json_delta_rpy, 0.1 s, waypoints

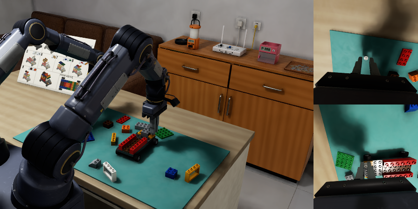R 567 -178 67, 0 0 -100, -100 -6 0, 8. L 626 167 47, 0 0 -100, 6 -100 0, 22. Base. Camera -393 -779 719, 77 47 -43, 54 -84 5

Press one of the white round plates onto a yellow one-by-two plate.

{"right": {"position": {"x": 0.0, "y": 0.0, "z": -4.0}, "rotation": {"roll": 0.2, "pitch": 0.0, "yaw": 0.3}, "grip": 0.00}, "left": {"position": {"x": 0.0, "y": -0.1, "z": 0.0}, "rotation": {"roll": 0.0, "pitch": 0.0, "yaw": -0.6}}, "base": {"forward": -0.5, "left": 0.3, "turn_left": 0.0}}
